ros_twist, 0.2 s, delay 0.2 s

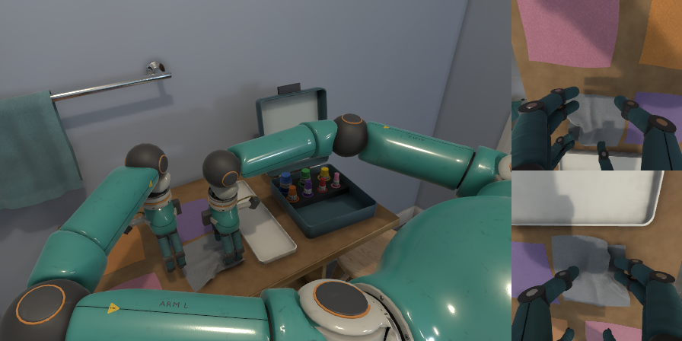R 475 200 36, 16 0 -99, -98 10 -16, 50, tips 0 -34 146, 12 33 147, -12 33 146. L 506 316 59, 1 0 -100, 99 -10 1, 50, tips 0 34 145, 12 -33 146, -12 -33 147. Camera -40 427 593, 71 -45 -54, -56 -83 -5

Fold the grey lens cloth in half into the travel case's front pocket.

right_twist: {linear: {x: 0.000, y: 0.000, z: -0.012}, angular: {x: 0.00, y: 0.00, z: 0.00}}
right_gripper: {position: 0.050}
right_thumb: {thumb_x: 0.000, thumb_y: 0.000, thumb_z: 0.000}
right_index: {index_x: 0.000, index_y: 0.000, index_z: 0.000}
right_middle: {middle_x: 0.000, middle_y: 0.000, middle_z: 0.000}
left_twist: {linear: {x: 0.000, y: 0.000, z: 0.000}, angular: {x: 0.00, y: 0.00, z: 0.00}}
left_gripper: {position: 0.051}
left_thumb: {thumb_x: 0.000, thumb_y: 0.000, thumb_z: 0.000}
left_index: {index_x: 0.000, index_y: 0.000, index_z: 0.000}
left_middle: {middle_x: 0.000, middle_y: 0.000, middle_z: 0.000}
